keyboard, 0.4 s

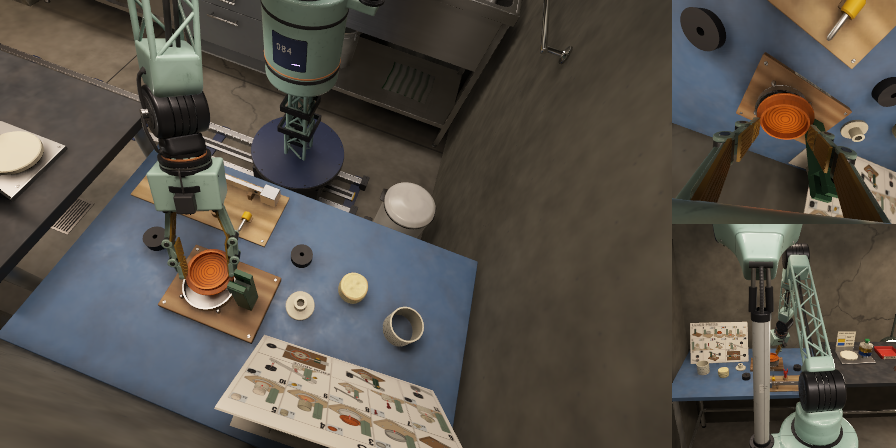R -194 725 258, 6 86 -50, 100 -1 9, 90. Camera 830, 12 88 46, 99 -13 0

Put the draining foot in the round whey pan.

> a6 f18 s13 e1 x10
